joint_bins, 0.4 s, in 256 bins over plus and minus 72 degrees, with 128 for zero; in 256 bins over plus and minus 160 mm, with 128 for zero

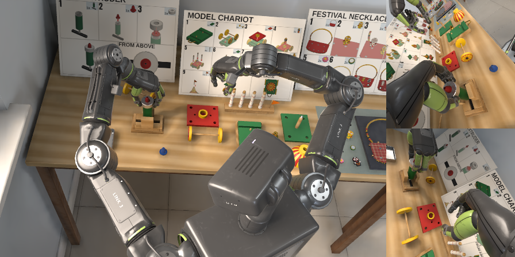R joints 116 53 -79 111 -90 87 -134, 448 -185 201, 0 1 -100, 97 26 0, 17, tips 15 25 124, 15 69 125, 6 44 74, -9 40 66, -21 39 59. L joints 98 10 -72 44 118 -97 -69, 545 21 126, 1 -2 -100, 36 93 -1, 32, tips 16 -24 124, 24 -69 125, 6 -71 125, -10 -43 56, -22 -41 51. Torso joints 222. Base. Camera -202 369 1132, 48 -35 -81, -49 -87 9

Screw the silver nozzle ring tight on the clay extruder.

128 128 128 128 128 128 128 44 128 128 128 128 128 128 128 128 128 128 128 128 128 128 128 128 128 128 129 128 128 128 44 128 128 128 128 128 128 128 128 128 128 128 128 128 128 128 128 128 128 128
